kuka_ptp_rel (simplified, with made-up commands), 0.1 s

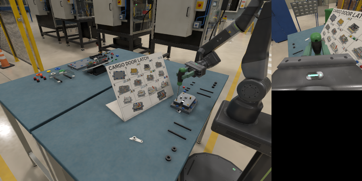R joints 12 19 121 91 71 -138, 386 148 209, 42 88 -24, 90 -43 0, 32. Torso joints 487. Base. Camera 141 887 553, 51 -69 -52, -80 -60 2

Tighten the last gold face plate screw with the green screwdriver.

PTP_REL {A1 0.11, A2 -0.90, A3 1.39, A4 2.27, A5 -1.67, A6 -0.59}
GRIP(0.0)
